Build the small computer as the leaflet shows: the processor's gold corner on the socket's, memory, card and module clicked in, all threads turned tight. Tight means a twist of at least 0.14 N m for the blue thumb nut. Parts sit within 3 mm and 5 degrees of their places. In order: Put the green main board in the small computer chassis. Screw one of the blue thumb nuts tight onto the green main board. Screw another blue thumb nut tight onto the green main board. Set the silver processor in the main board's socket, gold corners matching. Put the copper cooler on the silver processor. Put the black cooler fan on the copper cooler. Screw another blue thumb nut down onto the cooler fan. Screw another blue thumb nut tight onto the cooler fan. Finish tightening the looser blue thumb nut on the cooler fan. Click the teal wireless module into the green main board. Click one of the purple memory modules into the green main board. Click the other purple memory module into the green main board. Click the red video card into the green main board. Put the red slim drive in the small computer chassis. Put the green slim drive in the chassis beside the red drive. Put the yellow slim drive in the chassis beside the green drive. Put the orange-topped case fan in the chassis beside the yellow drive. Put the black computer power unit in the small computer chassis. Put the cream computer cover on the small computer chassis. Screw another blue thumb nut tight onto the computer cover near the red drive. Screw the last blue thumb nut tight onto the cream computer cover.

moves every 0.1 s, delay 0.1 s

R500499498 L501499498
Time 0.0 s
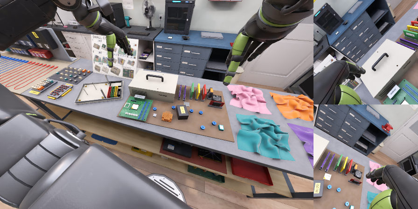C549 R550536315500600500548500588096t515488623i521606624m504606625r487607622l472604602e594493240 L461545354500600500452500412096t515512623i521394624m504394625r487393622l472396602e388523295 E529549

R500496498 L500496498
R501489498e499491500 L500488499e500491500
R501481498e500483500 L501480499e500482500
R501478499e500479501 L501478498e500479500
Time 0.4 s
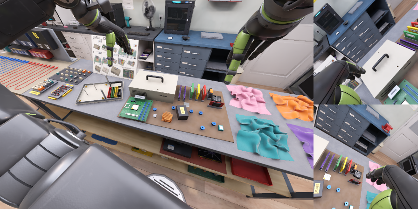C549 R550535315500600500548500588096t515488623i521606624m504606625r487607622l472604602e594493240 L462544354501600500452500412096t515512623i521394624m504394625r487393622l472396602e388522295 E529549

R501482499e500480501 L501482498e499483501
R500488499e500486501 L501487498e499489501
L500495498
hold
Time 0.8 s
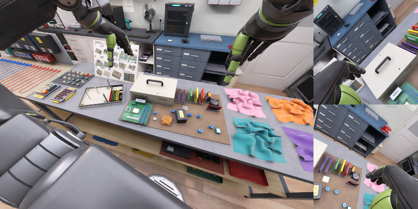C549 R550537315500600500548501588096t515488623i521606624m504606625r487607622l472604602e594493240 L461546354500600500452500412096t515512623i521394624m504394625r487393622l472396602e388524295 E529549

hold
hold
hold
R513496496500504500500
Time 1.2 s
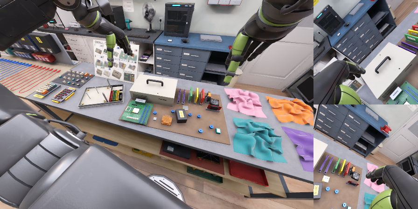C549 R550536315500600500548501588096t515488623i521606624m504606625r487607622l472604602e594493240 L461545354500600500452500412096t515512623i521394624m504394625r487393622l472396602e388524295 E529549

R526493494500508500500
R535495493501510500500
R538500493501511500500
R531502494500509500500
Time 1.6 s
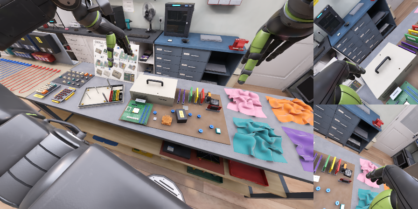C549 R564535313499600500560500580096t515488623i521606624m504606625r487607622l472604602e600495235 L461545354500600500452500412096t515512623i521394624m504394625r487393622l472396602e388523295 E529549

R520503495500506500500
R510502498500503500500
hold
hold
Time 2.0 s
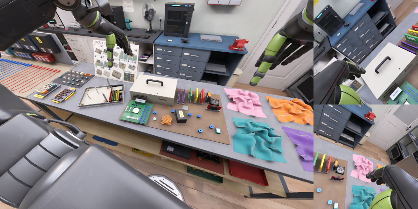C549 R569536312499600500565501576096t515488623i521606624m504606625r487607622l472604602e602496233 L461545354501600500452500412096t515512623i521394624m504394625r487393622l472396602e388524296 E529549

hold
hold
hold
R501498497
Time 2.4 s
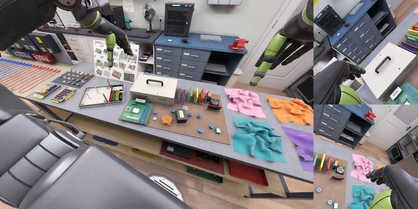C549 R569536312499600500565501576096t515488623i521606624m504606625r487607622l472604602e602496233 L461545354500600500452500412096t515512623i521394624m504394625r487393622l472396602e388524296 E529549

R501498496
hold
hold
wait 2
B500503500
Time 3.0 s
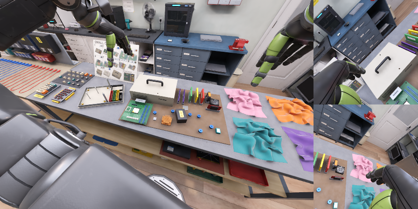C549 R570536312499600500565501576096t515488623i521606624m504606625r487607622l472604602e602496233 L461545354500600500452500412096t515512623i521394624m504394625r487393622l472396602e388524296 E529549

B499507500
B498511500
B497515501
B497519501
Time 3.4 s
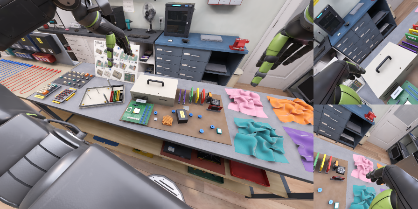C549 R569536312499600500565501576096t515488623i521606624m504606625r487607622l472604602e600496233 L461545354500600500452500412096t515512623i521394624m504394625r487393622l472396602e386524296 E529549

B496522500
B496526500
L500499499 B495530501
B495533501
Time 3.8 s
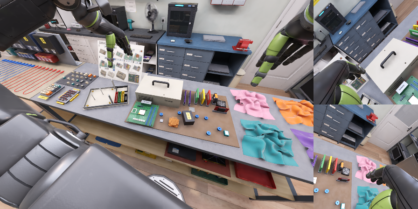C549 R569536312499600500565501576096t515488623i521606624m504606625r487607622l472604602e600496234 L461545354500600500452500412096t515512623i521394624m504394625r487393622l472396602e385524296 E529549

B494536501
B493540501
B493543501
B493545501
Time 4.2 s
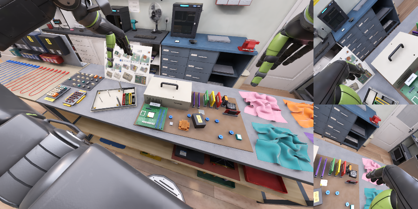C549 R569536312499600500565501576096t515488623i521606624m504606625r487607622l472604602e599496234 L461545354500600500452500412096t515512623i521394624m504394625r487393622l472396602e385524296 E529549

B492547501
B492550501
B492552502
B491555502
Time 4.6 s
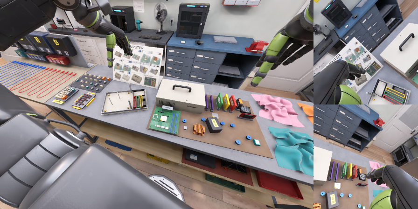C549 R569536312499600500565501576096t515488623i521606624m504606625r487607622l472604602e599496234 L461545354500600500452500412096t515512623i521394624m504394625r487393622l472396602e385524297 E529549

B490557501
B490558501
B490560502
B490560502
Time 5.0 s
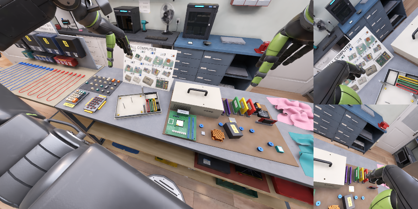C549 R569536312499600500565501576096t515488623i521606624m504606625r487607622l472604602e598496234 L461545354500600500452500412096t515512623i521394624m504394625r487393622l472396602e384524297 E529549

B490561501
B490562501
B490562502
B490561502
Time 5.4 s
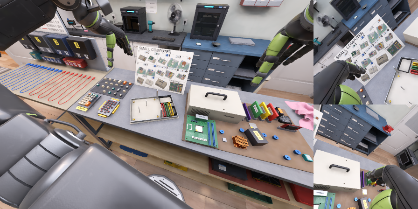C549 R569536312499600500565501576096t515488623i521606624m504606625r487607622l472604602e598496234 L461545354500600500452500412096t515512623i521394624m504394625r487393622l472396602e384524297 E529549

B490561502
B490562501
B490560501
B490559502
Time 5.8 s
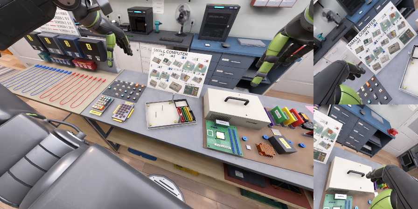C549 R570536312499600500565501576096t515488623i521606624m504606625r487607622l472604602e599496234 L461545354501600500452500412096t515512623i521394624m504394625r487393622l472396602e385524296 E529549

B490559502
B491556501
B491555501
B492553501
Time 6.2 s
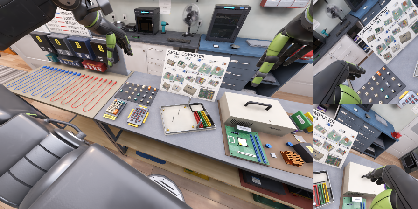C549 R570536312499600500565501576096t515488623i521606624m504606625r487607622l472604602e600496234 L462545354501600500452500412096t515512623i521394624m504394625r487393622l472396602e385523296 E529549

B492551502
B492548502
B492546501
B493543501
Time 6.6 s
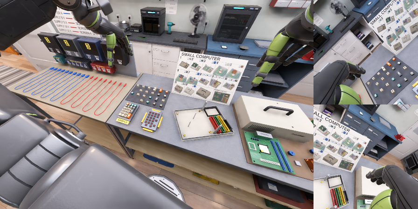C549 R570536312499600500565501576096t515488623i521606624m504606625r487607622l472604602e600496233 L462545354500600500452500412096t515512623i521394624m504394625r487393622l472396602e386523296 E529549

B494539501
B494536501
B494534501
B495531501
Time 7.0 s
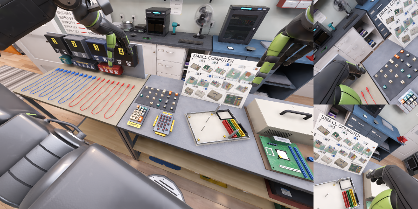C549 R570536311499600500565501576096t515488623i521606624m504606625r487607622l472604602e601496233 L462545353500600500452500412096t515512623i521394624m504394625r487393622l472396602e387523296 E529549

B496527500
B496523500
B497519500
B497515501
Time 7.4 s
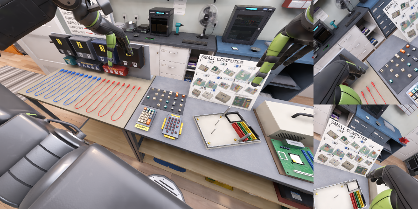C549 R570536311499600500565501576096t515488623i521606624m504606625r487607622l472604602e602496233 L462545353501600500452500412096t515512623i521394624m504394625r487393622l472396602e388523295 E529549

B498511501
B499507500
B500503500
hold
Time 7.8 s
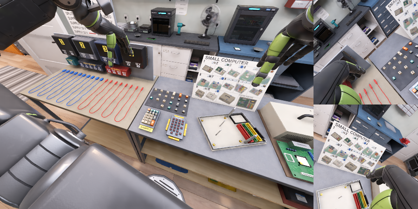C549 R570536311499600500565501576096t515488623i521606624m504606625r487607622l472604602e603496232 L462545353501600500452500412096t515512623i521394624m504394625r487393622l472396602e388523295 E529549

hold
hold
hold
hold
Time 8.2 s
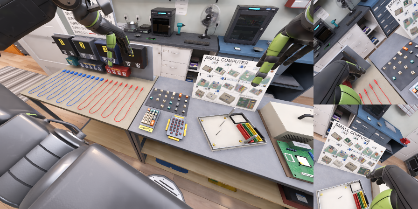C549 R570536312499600500565501576096t515488623i521606624m504606625r487607622l472604602e602496233 L461545354500600500452500412096t515512623i521394624m504394625r487393622l472396602e387524296 E529549

E489500
E465500
E432499
E399499
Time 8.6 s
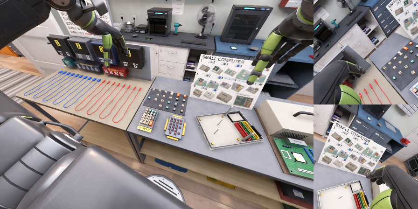C549 R562536317499600500558501581096t515488623i521606624m504606625r487607622l472604602e601496241 L451545350501600500460500408096t515512623i521394624m504394625r487393622l472396602e383524286 E524549

E376498
E365498
E368499
E385499
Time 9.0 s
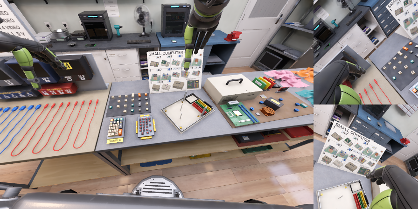C548 R508536337500600499509501600096t515488623i521606624m504606625r487607622l472604602e580496291 L395545309500600500512500401096t515512623i521394624m504394625r487393622l472396602e369524219 E494548

E414499
E449499
hold
hold
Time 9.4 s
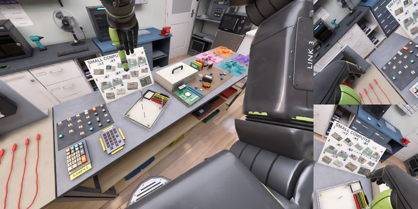C548 R468536333500600499473501596096t515488623i521606624m504606625r487607622l472604602e552496316 L373546267500600500546500411096t515512623i521394624m504394625r487393622l472396602e380524174 E473548

hold
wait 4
Rr500498500
Ri501500500m501500500r500475500l501490505
Ri502500500m502500500r501445484l504460505
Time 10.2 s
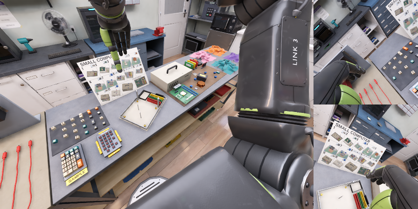C548 R467537333500600499471501596096t515488623i521606624m504606625r487605622l472604602e550496317 L373546265500600500548500412096t515512623i521394624m504394625r487393622l472396602e381524172 E472548

Ri502500500r502441458l507438483
Rr502463446l506449456
Rr501488463l503477457
Rl500498474
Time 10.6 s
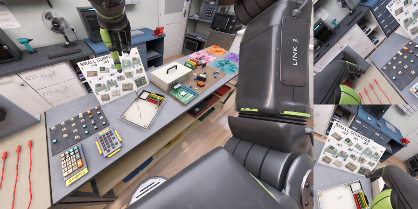C548 R467537333500600499471501596096t515488623i523606624m506606625r489540574l479538576e550496317 L373546265500600500548500412096t515512623i521394624m504394625r487393622l472396602e381524172 E472548

Rr500501497l500500494
R504501502500501500500t500504501i500492501m500495500r501500499l500501496
R512510511500504500500
R520519520500508500500t500504501m500495500r500500499
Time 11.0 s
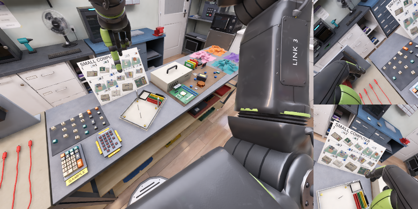C548 R468537334500600500473500596096t515490624i523600625m506604625r490540567l478539561e552498318 L373546265500600500548500412096t515512623i521394624m504394625r487393622l472396602e381524172 E472548

R526525527500511500500t500505501m500495500
R529527530500512500500t500506501i500498500m500498500
R529529531500513500500t500513502i500494501m500495500r500500497l501500498
R529529531500513500500t500503500i500498500m500498500r500500499l501500500
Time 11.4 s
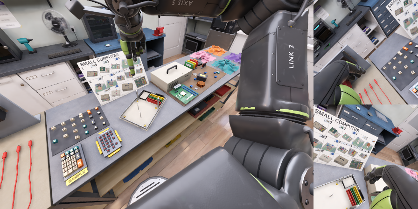C548 R479549346500600499489501599086t515496625i523596625m506599625r490540566l478540559e559504322 L373546265500600500548500412096t515512623i521394624m504394625r487393622l472396602e381524172 E472548

R529529531500512500500t500507501i500497501m500494500r500500498l501500499e516515506
R529528531501512500500t500495499i501504500m501501500r500500502l500500501e515513504
R529528530501513500500
R530529531500513500500m500503500
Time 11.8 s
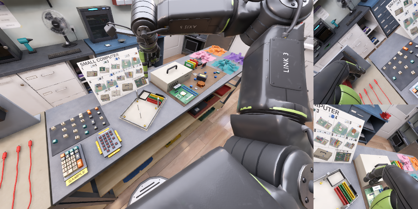C548 R491563360500600499509501600080t515500625i524595626m506596625r490540565l479540559e566511324 L372546265500600500548500412096t515512623i521394624m504394625r487393622l472396602e381524171 E472548

R530529532500513500500
R529529531501513500500
R529529531501513500500
R529529531501512500500
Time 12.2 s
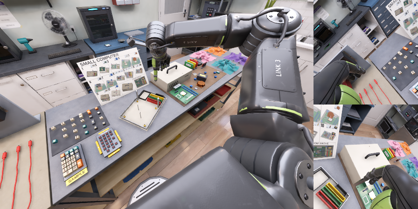C548 R503576374500600499528501596085t515497625i524597626m506597625r490540566l479540559e570519327 L372545265500600500548500412096t515512623i521394624m504394625r487393622l472396602e381524171 E472548

R529529531501512500500
R529528531500513500500e500513505
R529529531500513500500e498513505
R528528530501512500500e496515506
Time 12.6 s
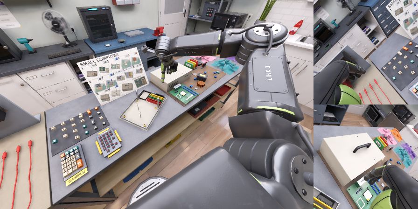C548 R516590388500600499547501588085t515497625i524597626m506597625r490540566l479540559e570526329 L372546265500600500548500412096t515512623i521394624m504394625r487393622l472396602e381524171 E472548

R528528530501512500500e496524508
R528529531501513500500
R529529531501513500500
R528528530501512501500
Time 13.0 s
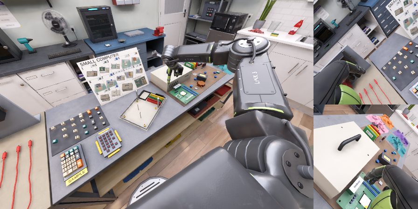C548 R529603402500600499563501578085t515497625i524597626m506597625r490540566l479540559e567535332 L372545265500600500548500412096t515512623i521394624m504394625r487393622l472396602e381524171 E472548

R527529529501512500500
R523528526501511500500
R514526516500507500500
R505521505
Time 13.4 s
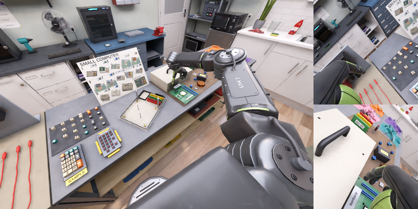C548 R540616414500600500575501566085t515497625i524597626m506597625r490540566l479540559e559545335 L372545265500600500548500412096t515512623i521394624m504394625r487393622l472396602e381524171 E472548

R500511500501500500500
hold
hold
hold
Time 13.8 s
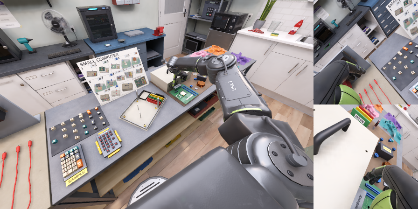C548 R540621415500600500576500565085t515497625i524597626m506597625r490540566l479540559e558547335 L373545265500600500548500412096t515512623i521394624m504394625r487393622l472396602e381524171 E472548

hold
hold
R499499499
hold
R499499498
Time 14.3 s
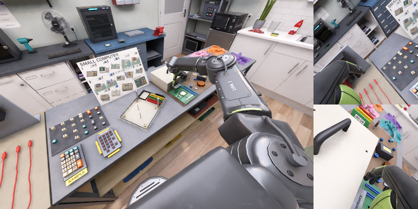C548 R540621415500600500576500565085t515497625i524597626m506597625r490540566l479540559e558547335 L372545265500600500548500412096t515512623i521394624m504394625r487393622l472396602e381524171 E472548

hold
hold
hold
R503510498
